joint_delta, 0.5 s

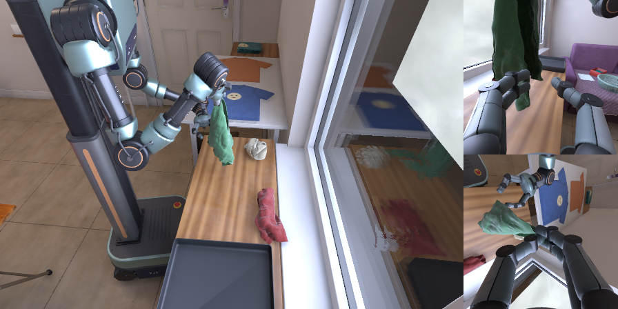R joints 6 15 132 63 -106 -35, 404 -108 394, 16 70 -70, 23 66 72, 0, tips 0 -1 143, 12 0 146, -12 4 147. L joints -7 -4 71 86 -84 -26, 353 -28 162, 8 -100 -4, -100 -8 0, 33, tips 0 26 146, 12 -25 147, -12 -25 147. Torso joints 826. Base. Camera 328 -932 846, 11 74 -66, 99 -14 1

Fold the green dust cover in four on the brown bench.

R500500500500500499500t500525483i500478486m500474485 L507467484470513492488t500492498i500506499m500506499 B500500500
